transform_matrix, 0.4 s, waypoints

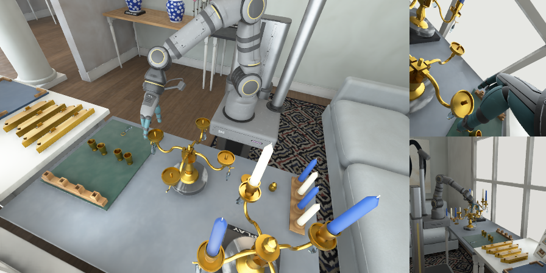R 394 -238 219, 0 -1 -100, 100 -1 0, 53, tips 13 -6 104, 13 83 105, 5 37 63. Base. Camera 791 60 656, -69 -20 -70, -34 94 7
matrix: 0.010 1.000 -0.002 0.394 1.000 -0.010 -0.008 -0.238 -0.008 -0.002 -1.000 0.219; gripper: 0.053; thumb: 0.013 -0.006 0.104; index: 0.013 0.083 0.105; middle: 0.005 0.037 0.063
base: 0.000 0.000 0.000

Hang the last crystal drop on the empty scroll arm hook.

matrix: 0.103 0.995 -0.003 0.428 0.995 -0.103 -0.005 -0.331 -0.006 -0.003 -1.000 0.227; gripper: 0.035; thumb: 0.013 0.005 0.105; index: 0.013 0.074 0.105; middle: 0.005 0.036 0.063
